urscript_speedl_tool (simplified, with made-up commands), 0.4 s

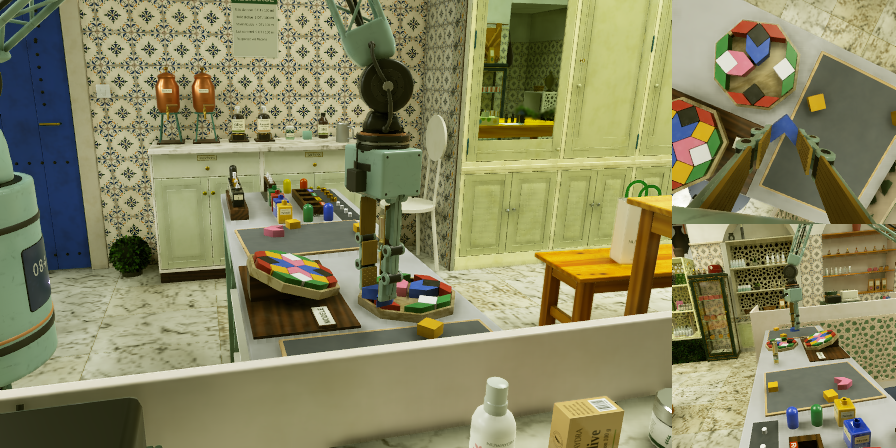R 77 358 892, -1 100 -1, 50 -1 -87, 49. Camera 1204, 0 27 96, 100 -1 0

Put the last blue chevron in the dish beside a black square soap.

speedl(in_tool([0.166, -0.139, 0.011, -0.01, 0.01, -0.03]), a=5)
rq_move(199)
